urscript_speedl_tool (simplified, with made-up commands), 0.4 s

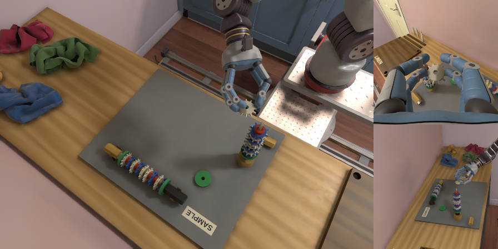R 130 537 345, 13 42 -90, -99 0 -14, 19, tips 18 -19 145, 18 16 145, -18 27 147, -18 -27 146. Base. Camera 853, -3 88 47, 100 4 0

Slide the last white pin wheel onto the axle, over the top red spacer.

speedl(in_tool([0.039, -0.074, 0.080, 0.08, 0.01, -0.05]), a=5)
rq_move(216)
set_thumb([0.000, 0.000, 0.000])
set_index([0.000, 0.000, 0.000])
set_middle([0.000, 0.000, 0.000])
set_ring([0.000, 0.000, 0.000])
set_base([0.000, 0.000, 0.000])
